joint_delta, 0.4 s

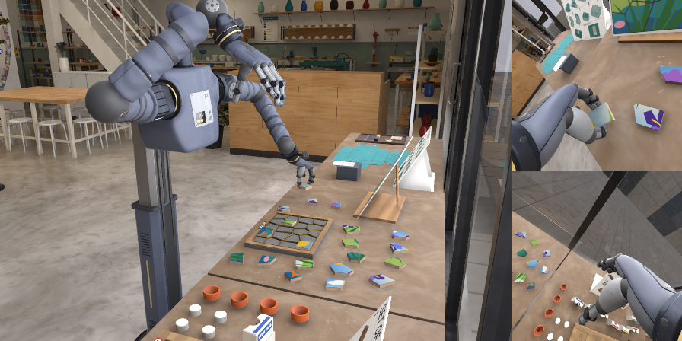R joints 108 69 -65 108 -94 99 -142, 479 -340 557, 0 0 -100, 100 0 0, 96, tips 15 -12 123, 21 106 124, 4 106 125, -13 107 122, -28 104 102. L joints -11 82 -37 115 17 -67 123, 331 501 59, 0 0 -100, -45 -89 0, 38, tips 15 -20 124, 24 -73 125, 7 -73 125, -10 -41 58, -22 -41 53. Torso joints 832. Camera 895 -1270 696, -40 87 -29, 91 41 -1

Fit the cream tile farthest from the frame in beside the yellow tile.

L514490483588415531367485t501494500i500503499m500504499r500500500l500500500
